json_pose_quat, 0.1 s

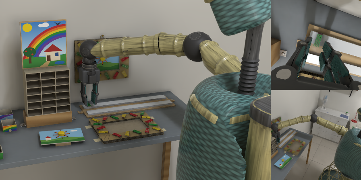R 957 42 832, -1 1 -100, -11 -99 -1, 30. Base. Camera -745 789 1641, 80 -46 -38, -49 -87 4
{"arm": {"position": [0.957, 0.042, 0.832], "rotation": [0.004, -0.998, 0.056, 0.008], "gripper": 0.030}, "base": [0.000, 0.000, 0.000]}

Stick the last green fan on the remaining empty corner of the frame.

{"arm": {"position": [0.959, 0.042, 0.833], "rotation": [0.005, -0.998, 0.059, 0.003]}}
